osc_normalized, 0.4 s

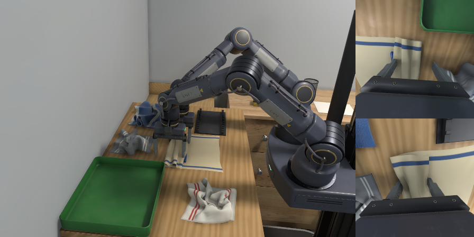R 541 -49 16, 0 0 -100, -100 1 0, 67. L 565 72 26, 0 0 -100, 100 -1 0, 95. Base. Camera 418 1105 706, 10 -88 -46, -99 -13 2

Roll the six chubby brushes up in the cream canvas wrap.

[0.000, 0.000, 0.000, 0.000, 0.000, 0.000, -0.21, -0.049, -0.001, -0.001, 0.000, 0.000, 0.000, -0.73, 0.000, 0.000, 0.000]
